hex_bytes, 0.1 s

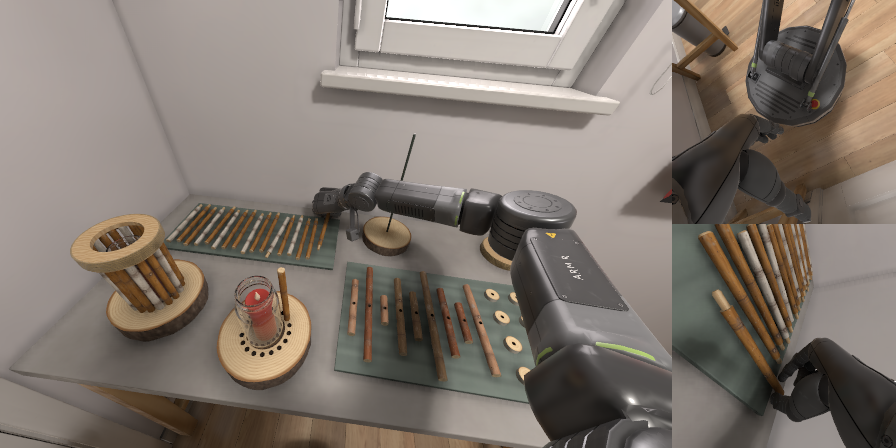R 5 466 584, 9 81 58, -99 0 15, 7, tips 15 31 125, 16 63 126, 7 43 72, -10 40 64, -22 39 58. L -298 632 -65, -48 88 -4, -88 -48 2, 96, tips 15 12 123, 21 -106 124, 4 -106 125, -13 -107 122, -28 -104 102. Base. Head -24 32. Camera 1271, 4 65 76, 100 -7 0

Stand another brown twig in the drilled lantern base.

7CD7FC8228007F3801EC08008008008008008008007FF8148007FF815800800800800800800800800800000800800800800800800800800800800800800800800800800800800800800
